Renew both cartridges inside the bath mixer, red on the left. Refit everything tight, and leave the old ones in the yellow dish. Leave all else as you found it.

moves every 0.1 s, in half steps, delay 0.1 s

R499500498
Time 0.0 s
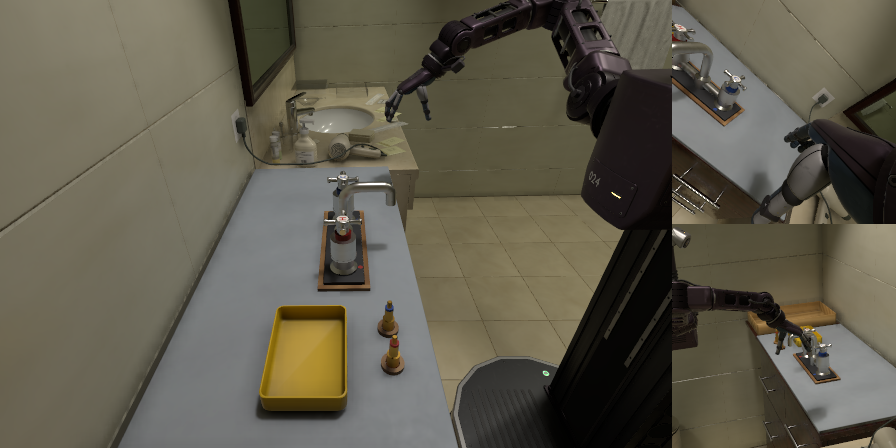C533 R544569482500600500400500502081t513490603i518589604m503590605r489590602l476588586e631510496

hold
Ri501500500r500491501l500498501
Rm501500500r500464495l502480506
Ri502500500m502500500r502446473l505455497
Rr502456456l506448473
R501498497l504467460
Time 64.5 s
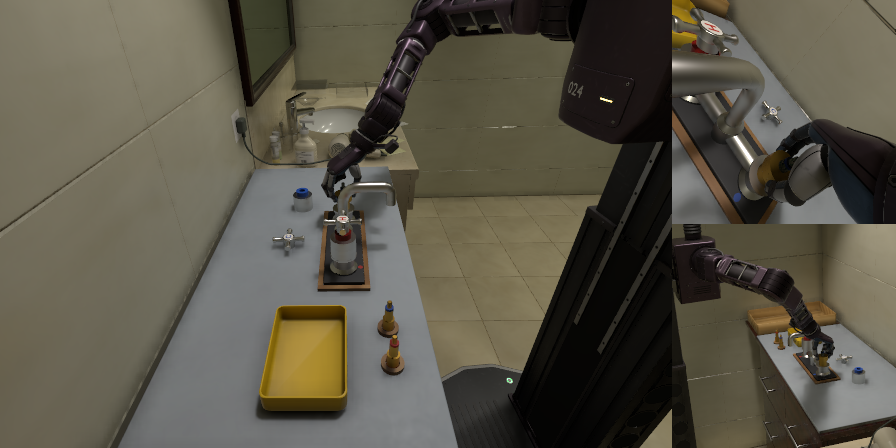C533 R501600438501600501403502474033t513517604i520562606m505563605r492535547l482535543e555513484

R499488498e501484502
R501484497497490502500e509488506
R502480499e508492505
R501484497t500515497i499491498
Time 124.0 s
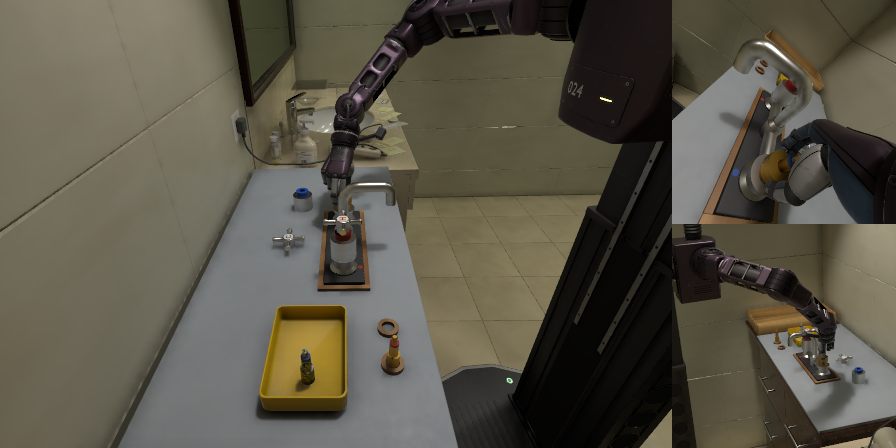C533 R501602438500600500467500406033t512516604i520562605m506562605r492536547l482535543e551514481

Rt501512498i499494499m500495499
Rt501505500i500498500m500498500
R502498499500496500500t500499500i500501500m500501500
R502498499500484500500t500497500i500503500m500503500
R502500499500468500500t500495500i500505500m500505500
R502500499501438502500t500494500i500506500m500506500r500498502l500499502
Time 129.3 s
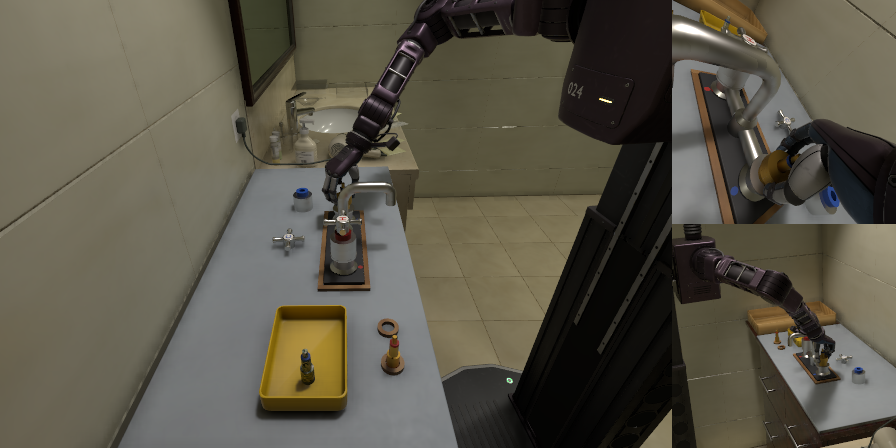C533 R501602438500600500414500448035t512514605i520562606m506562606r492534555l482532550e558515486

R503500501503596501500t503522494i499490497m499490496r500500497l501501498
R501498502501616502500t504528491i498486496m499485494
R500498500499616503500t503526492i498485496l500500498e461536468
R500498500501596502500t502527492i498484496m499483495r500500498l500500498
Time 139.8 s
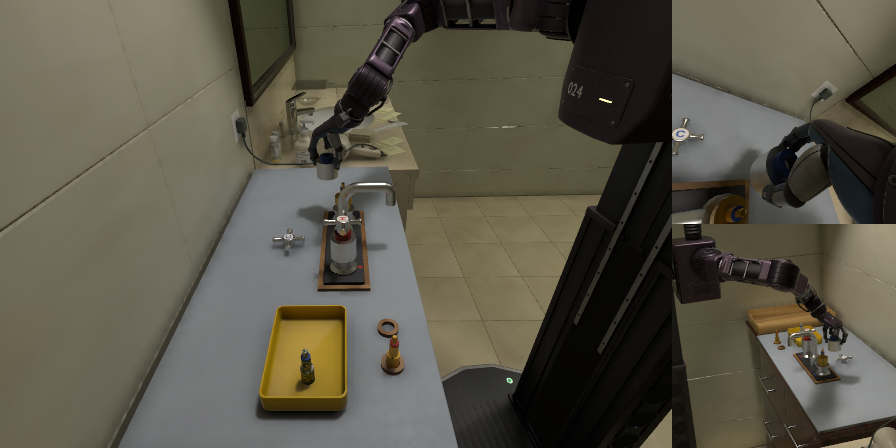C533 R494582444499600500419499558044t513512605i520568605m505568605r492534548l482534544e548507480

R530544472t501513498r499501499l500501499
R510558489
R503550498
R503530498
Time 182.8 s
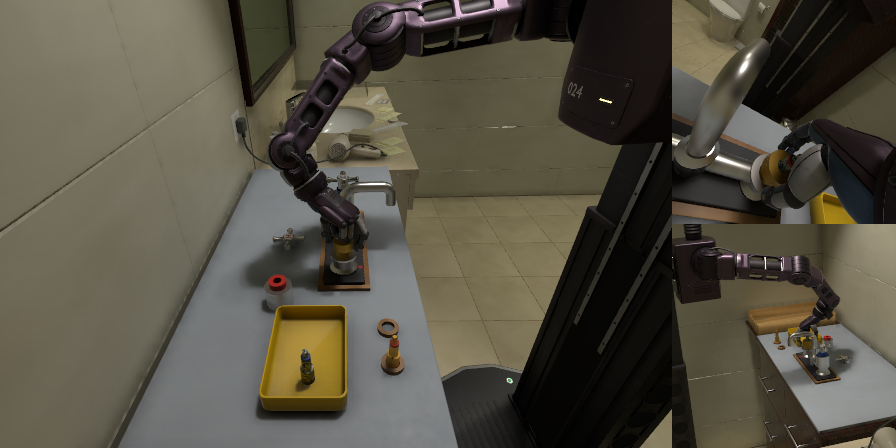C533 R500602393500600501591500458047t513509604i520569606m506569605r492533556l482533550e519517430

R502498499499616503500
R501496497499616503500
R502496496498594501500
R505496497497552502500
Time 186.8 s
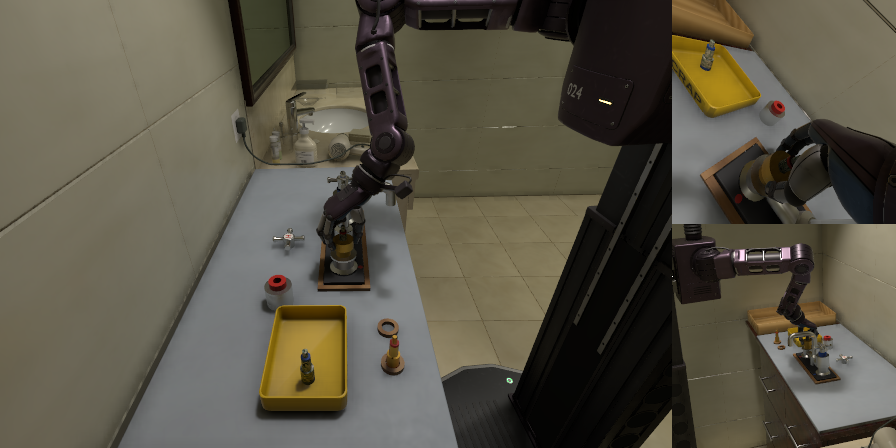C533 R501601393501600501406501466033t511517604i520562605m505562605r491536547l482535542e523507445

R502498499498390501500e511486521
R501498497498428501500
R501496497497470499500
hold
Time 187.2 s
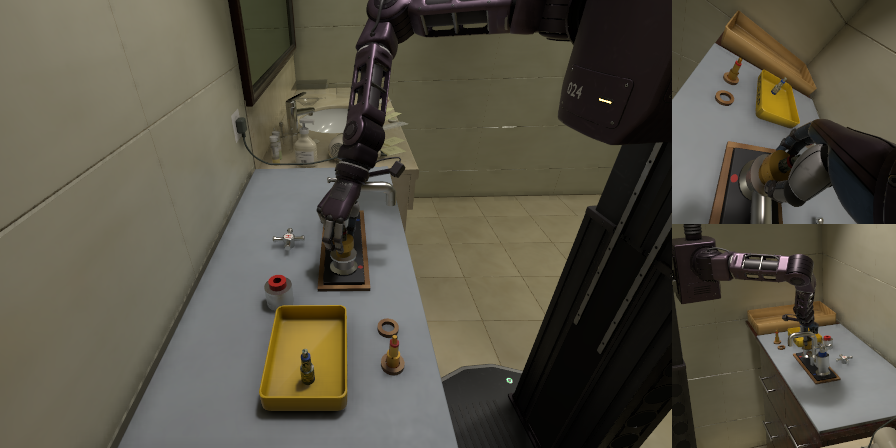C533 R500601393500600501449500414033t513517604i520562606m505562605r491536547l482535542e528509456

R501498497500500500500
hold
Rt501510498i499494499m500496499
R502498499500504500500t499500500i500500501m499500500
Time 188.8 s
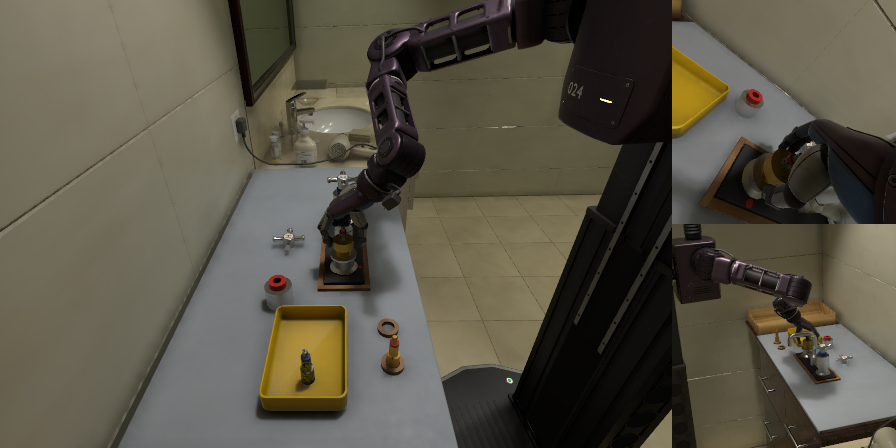C533 R501602393501600499403501526046t513510604i520569605m505569605r491534555l482533549e528529450

R495494503506614501500e456414349
R498494504506616501500e480452381
R499494503503618501500e492474408
R501496502503618501500e498492428
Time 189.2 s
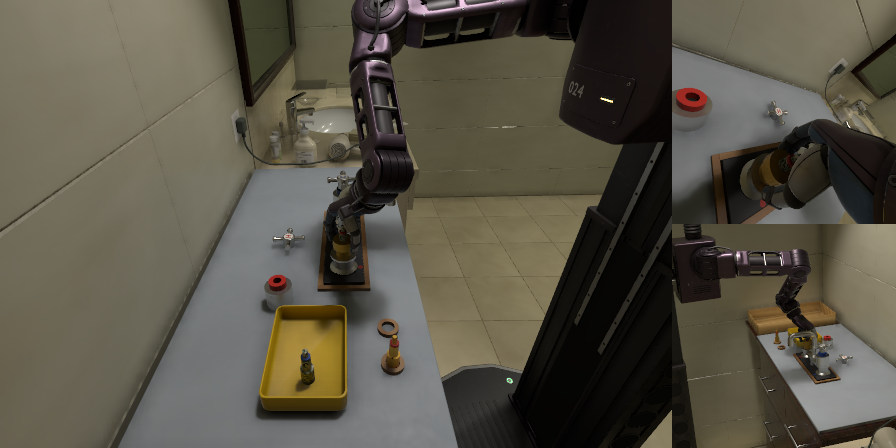C533 R500601393500600500439501579046t513510604i520569605m505569605r491534556l482533550e518512423

R501496497503618501500e502496442
R501498497500618500500e502502454
R499498498500616500500e503504467
R499500498500616500500e505508481
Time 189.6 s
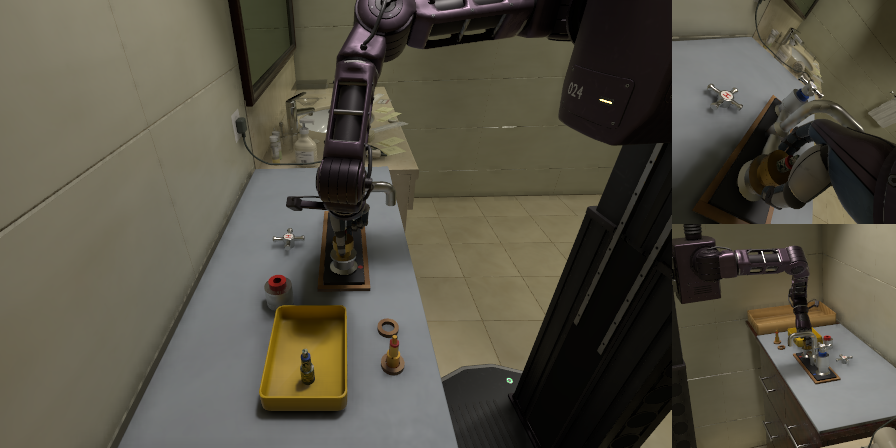C533 R501601393500600500524500597046t513510604i520569605m505569605r491534556l482533550e518511412

R501498497500614500500e503510489
R501498497500616500500
R502498499500614500500
R503498501500616500500
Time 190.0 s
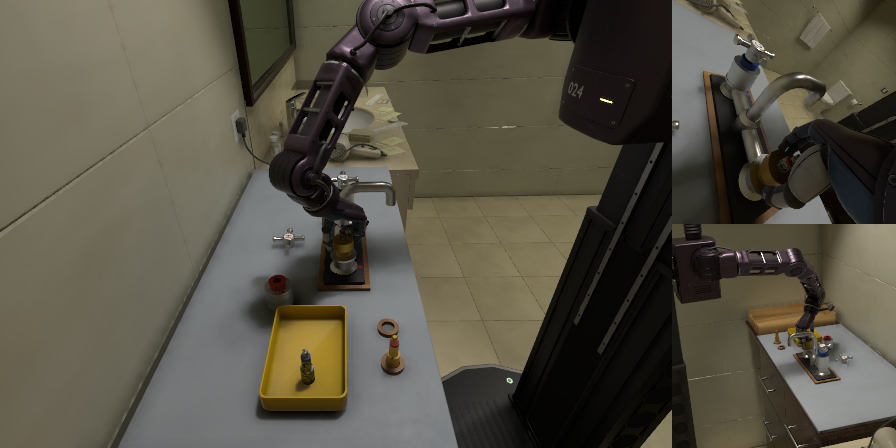C533 R500601393500600500580500560046t513510604i520569605m505569605r491534556l482533550e518513410

R503500501500616500500e503520581
R502498499500614500500
R502500499500616500500
R502498499498616501500e517506612
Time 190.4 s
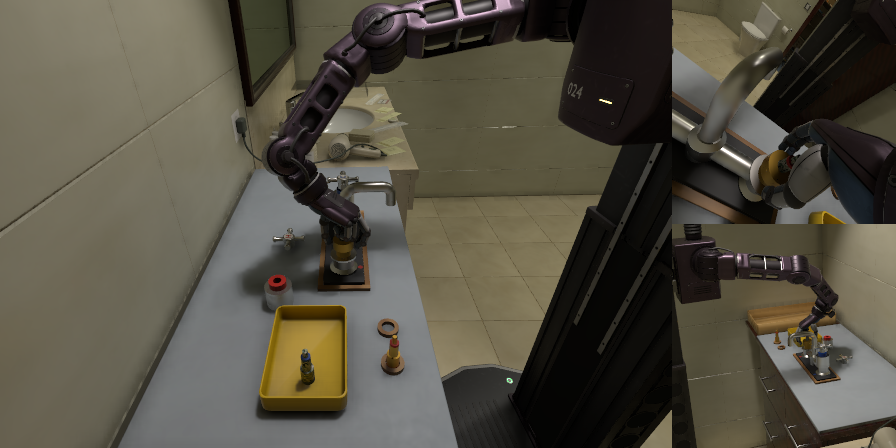C533 R500601393500600501597500476046t513510604i520569605m505569605r491534556l482533550e519517423

R503498498498616501500e526508618
R503496501499616503500
R503496498499616503500
R502496496498608501500
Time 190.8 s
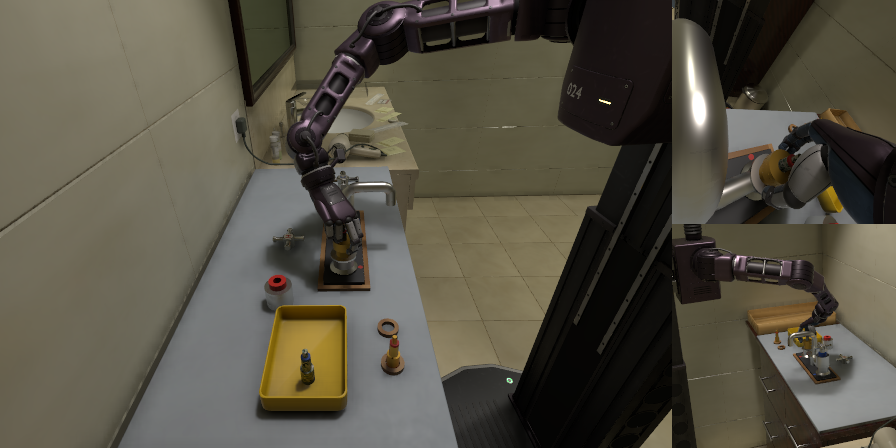C533 R500601394500600501551501414046t513510604i520569605m505569605r491534556l482533550e523517444

R502496496498572501500
R503498498498532501500
hold
hold
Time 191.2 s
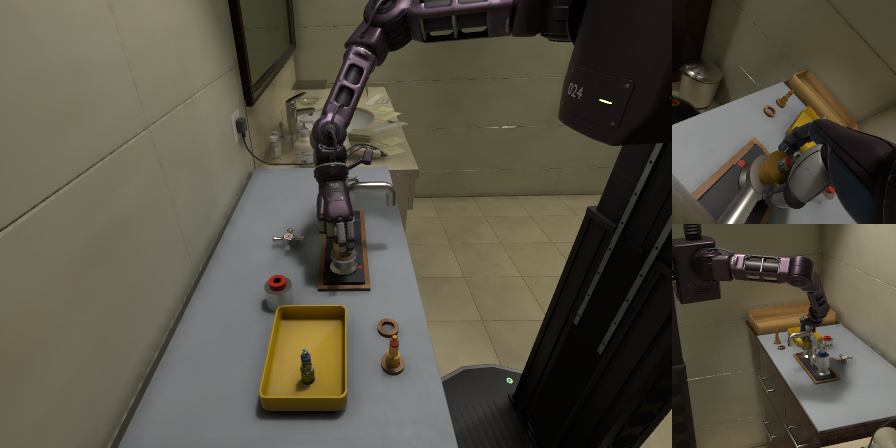C533 R500601393500600501511501401046t513510604i520569605m505569605r491534556l482533550e526512453

hold
R503498498498496501500t500505500i500495500m500495500
R503498498500494500500
R502498499500494500500t500505500i500495500m500495500
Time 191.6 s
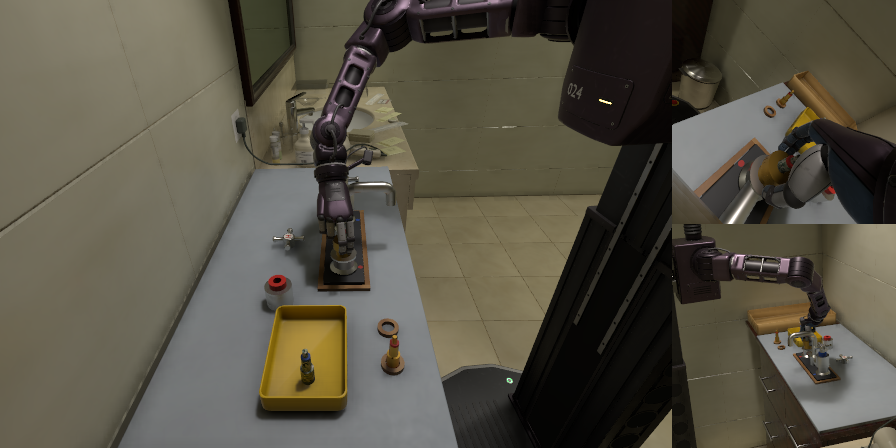C533 R500601393500600500513500401041t513512604i520566605m505566605r491534556l482533550e526513453

R501500497501494502500t500504500i500495500m500496500
R502500499501486502500t500499500m500495500
R502498499500470500500t500502500i500499500m500499500
R502500499500438500500t500511498i500497499m500496499r500500498l500500499
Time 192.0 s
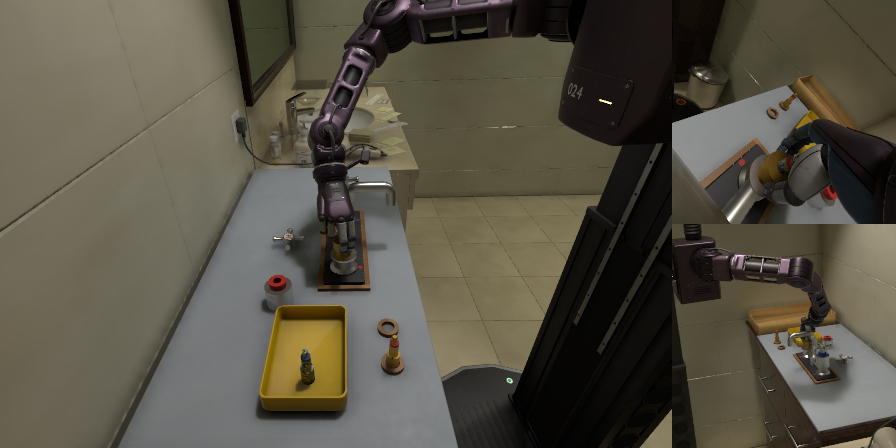C533 R500601393500600500520500402036t513514604i520563605m505563605r491534556l482533550e526513453

R502500499500408500500t501519496i499493499m500493498l501500498
R501500497500390500500t500521495i499491498m500491497r500500497
R502498496502384499500t500520495i499489498m500489497l501500498
R502498496503382501500t500520495r500500498l501500498
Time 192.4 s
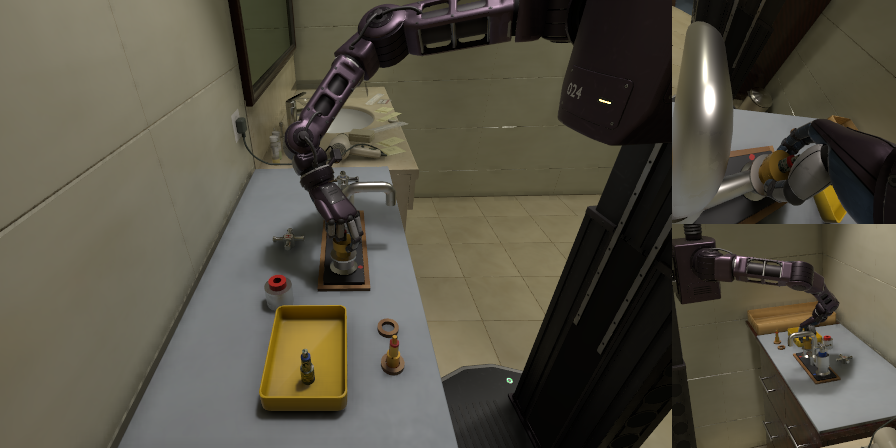C533 R500601394500600499573500432033t514517604i520562605m505563605r491534553l483533548e523518444

R502498496503382501500r500500498e482504398
R504500495500384500500r500500498l500500498e483478386
R503500498500382500500e487464384
R503498498503382501500r500500498l500500498e496458399
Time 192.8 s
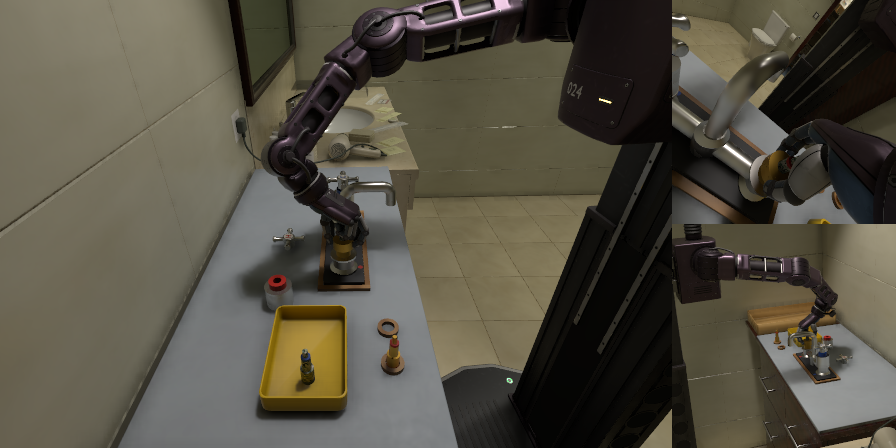C533 R500601393500600499600500504032t514516604i520561605m506562605r492534551l483533546e519519424

R503498498503382501500
R503498498503382501500e502474458
R503498498500382500500t499521494r500501498l500501499
R503498498500384500500
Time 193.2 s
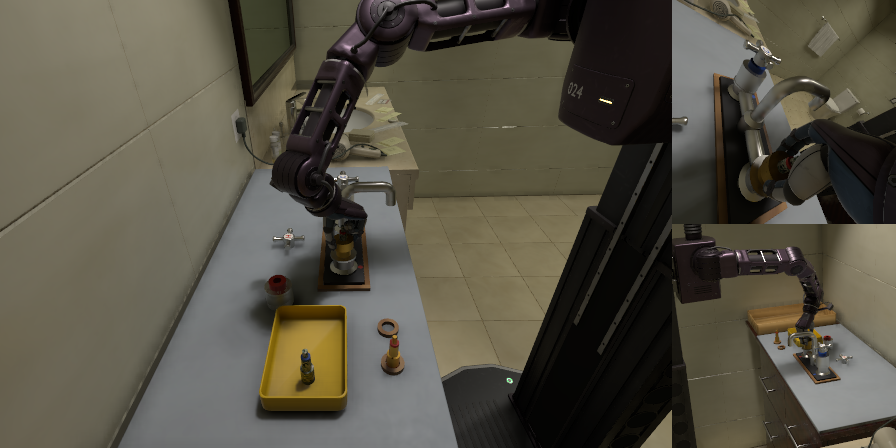C533 R500601393500600500568500574032t514516604i520561605m506562605r492533549l482533544e518512409

R503498498500382500500e501466490
R503500498503382501500e498476508
R504500500500384500500e497482525
R504498500500384500500e496488543
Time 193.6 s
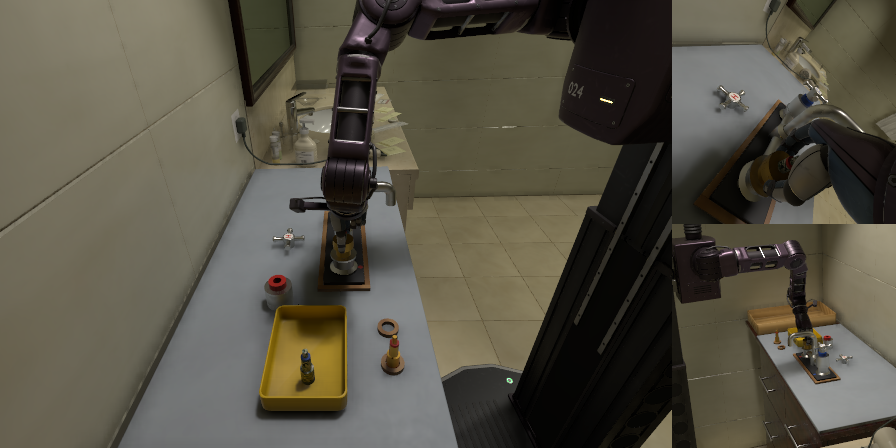C533 R500601393500600501496499600032t514517604i520561605m506562605r492534548l482534544e518507408

R503498501499382498500e496496561
R503500501500384500500e496506578
R503498501498382501500e501498577
R504498500498382501500e505502591
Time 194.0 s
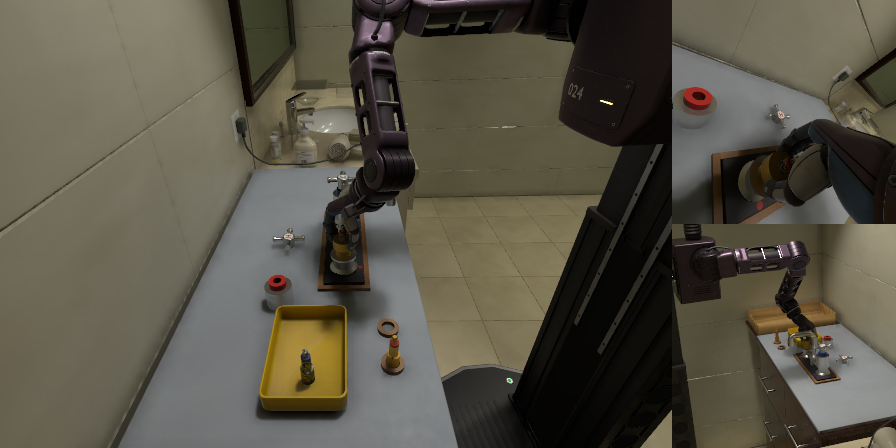C533 R500601393500600501426500568032t514516604i520561605m506562605r492534548l482534544e518506418

R504500500497382499500e514512614
R504500500499382498500
R504498500499382498500
R503498498500382500500
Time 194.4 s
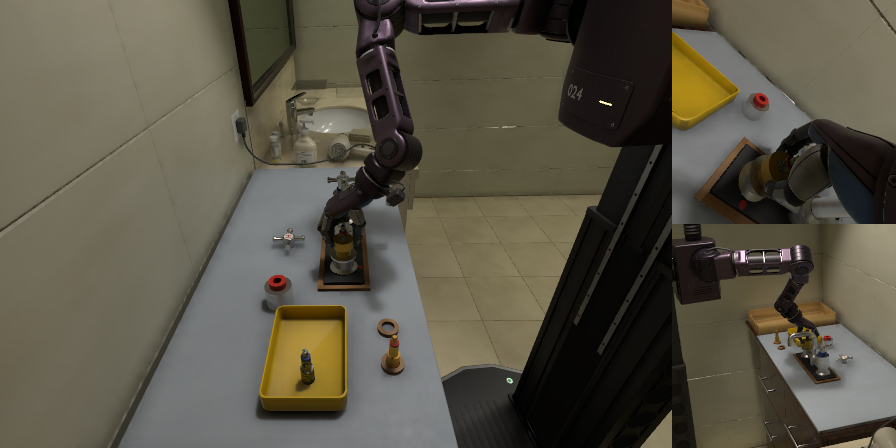C533 R500601393500600501400500496032t514516604i520561605m506562605r492534548l482534544e520507436

R503498501499382498500e564560644
R502498503497384499500e549540599
R503500501497388499500e513490525
R502498499497426502500
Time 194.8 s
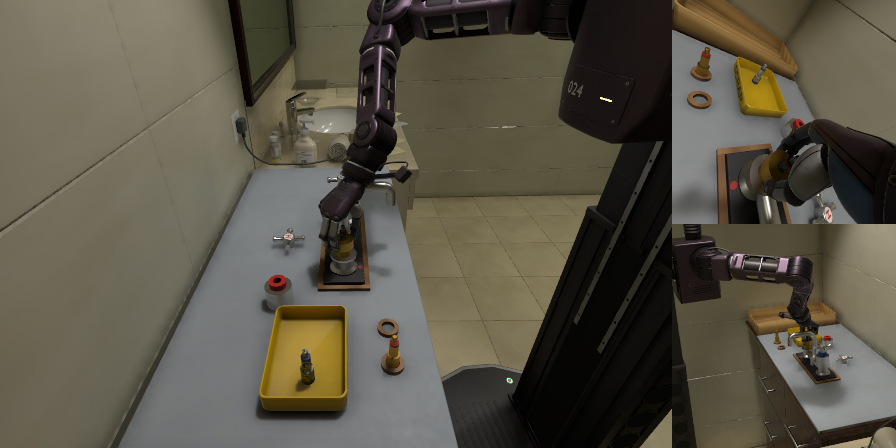C533 R500601393500600502432501426032t514517604i520562605m506562605r492534548l482534544e528512457

hold
R502498499497492499500
hold
hold
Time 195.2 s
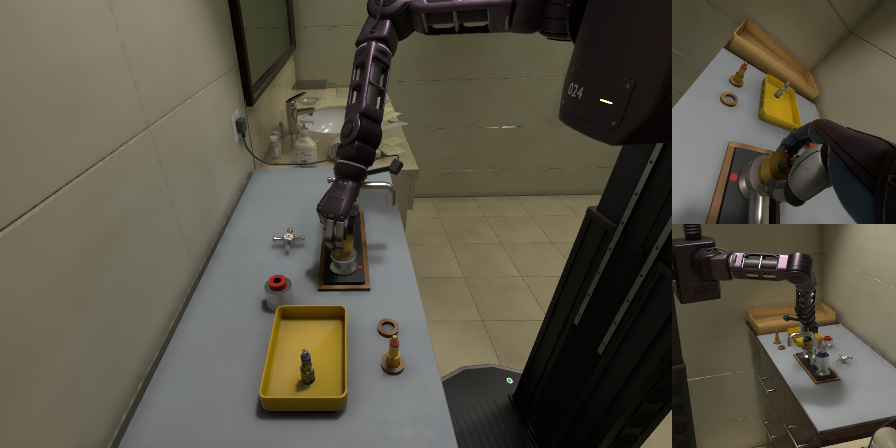C533 R500601393499600500451500413032t514517604i520562605m506562605r492534548l482534544e528509457

hold
R501498497500502500500t499510498i499495499m500495498
R501498497500506500500t500501500i500500501m500499500
R501498497499518498500t500498500i500502500m500502500e513520520
R502500496499534498500t500497500i500504500m500504500e525542536
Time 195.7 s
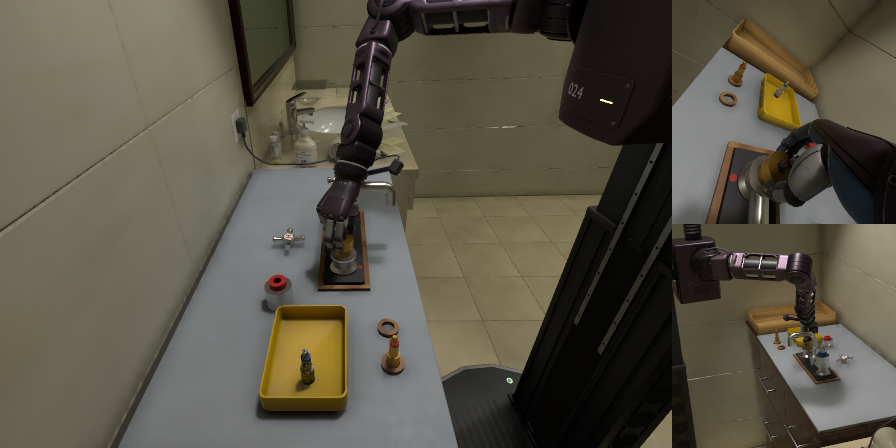C533 R500601393499600500450500414035t514515604i520562606m506563605r492534548l482534544e528509457

R503500498499562498500t500495500i500507500m500507500r500500502l500500501e543586546
R504498500500590500500t499495500i500505500m500505500r500500503l500499503
R504498502500608500500t499497500
R502498499501612502500r500501504l500499504e497562469
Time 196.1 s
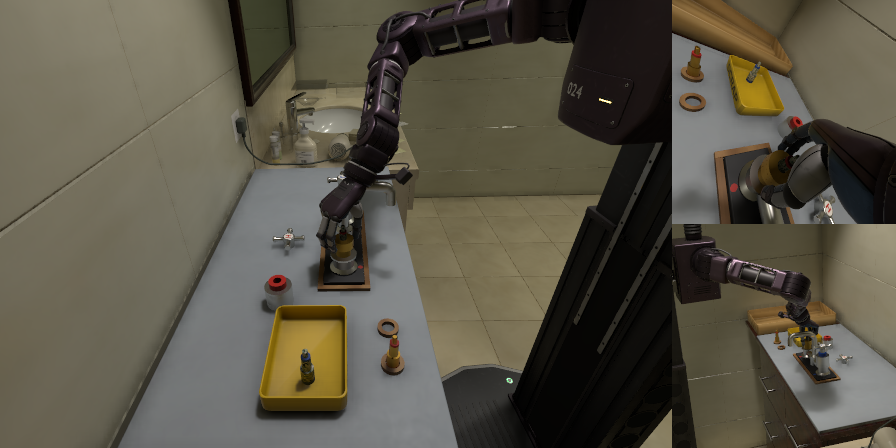C533 R500601394501600500416501446046t513510604i520568605m506569605r492534550l482533545e534522463

R501498494501602502500r500500503
R500498493499588503500t500501500r500500503l500500503e471520442
R505502492498576501500e450474423
R505502492500582500500e420406382
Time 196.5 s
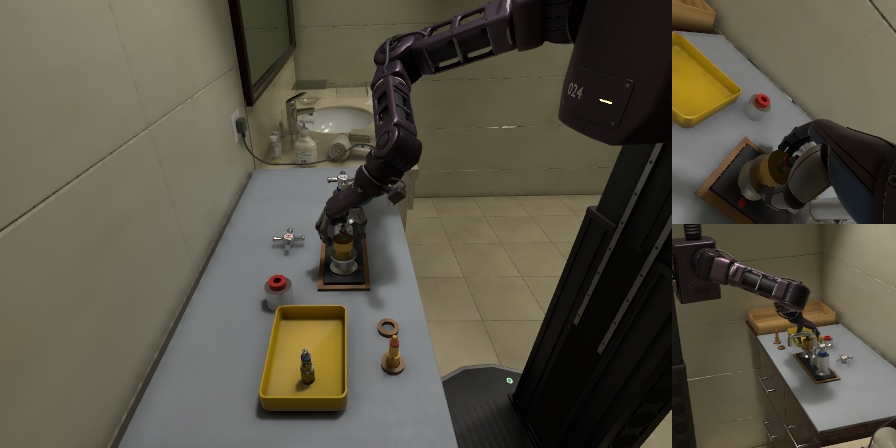C533 R501601393501600500400501508047t513510604i520568605m506569605r492534554l482533549e532532456

R499500498503596501500r500500501e420380347
R495494503504610502500e444398344
R497494502504616502500r500499501e473438369
R501494502503618501500e489466399
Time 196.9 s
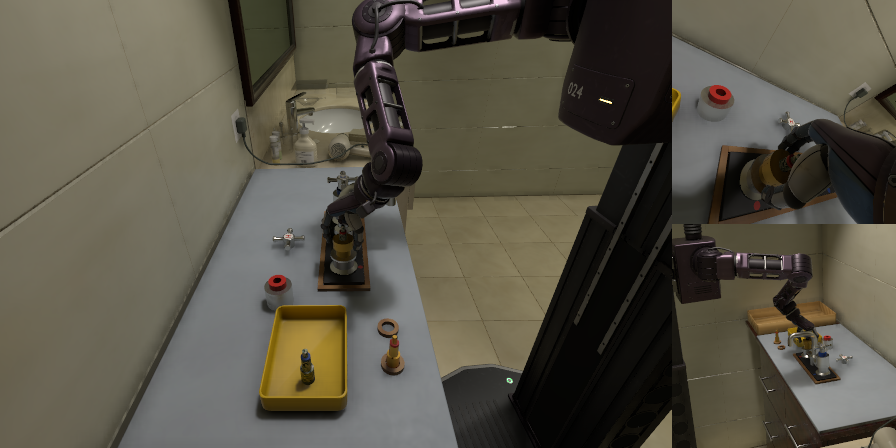C533 R501601393500600499419501559046t513510604i520569605m506569605r492534555l482533550e519515431

R500496500502618499500e496486422
R502498499500618500500e501492441
R501498497500618500500e502500450
R501496497501618502500e502502458
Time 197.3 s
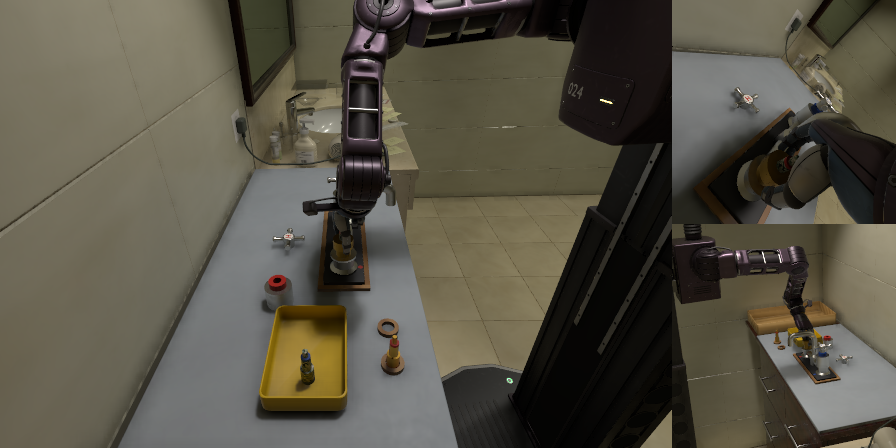C533 R501601394500600500496500600046t513510604i520569605m506569605r492534555l482533550e518511415

R501498497500616500500e501512471
R501498497500616500500e502512485
R502500499500616500500e501516502
R503500498500614500500
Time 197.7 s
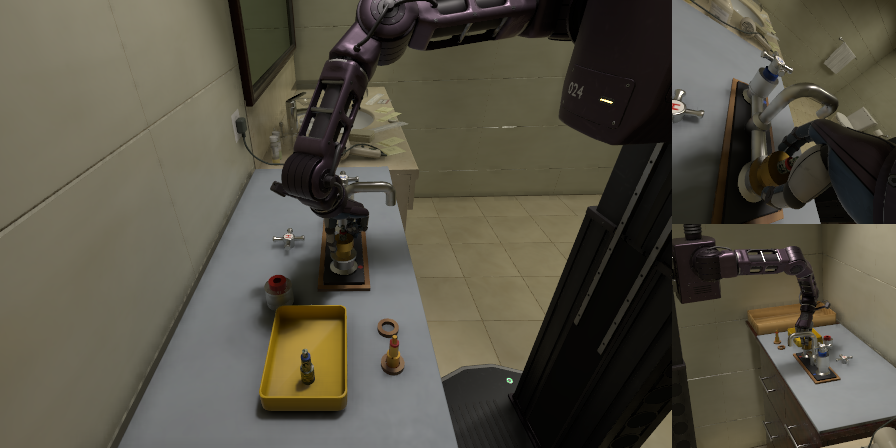C533 R500601393500600500568500573046t513510604i520569605m506569605r492534555l482533550e518512409

R503498498500616500500
R502498499498616501500e499528578
R502500499498616501500
R501498502498616501500
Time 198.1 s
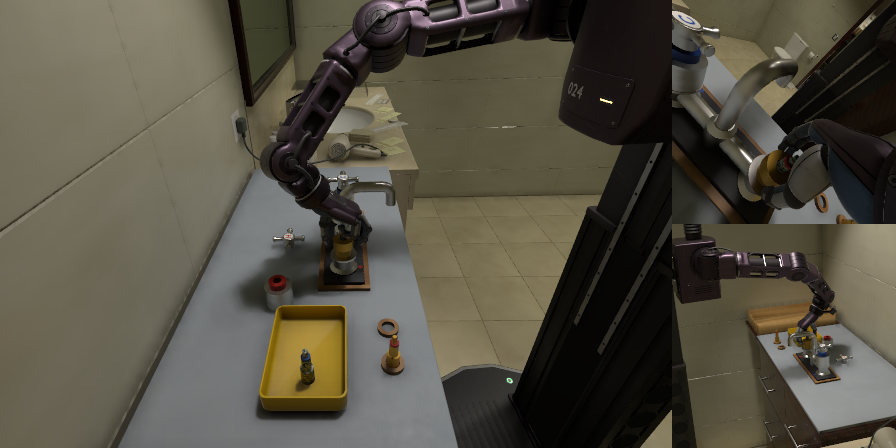C533 R500601393500600501599500513046t513510604i520569605m506569605r492533555l482533550e518516418

R503498501500614500500e515504604
R503498498500616500500e524510615
R503498498498616501500
R503498498497616502500
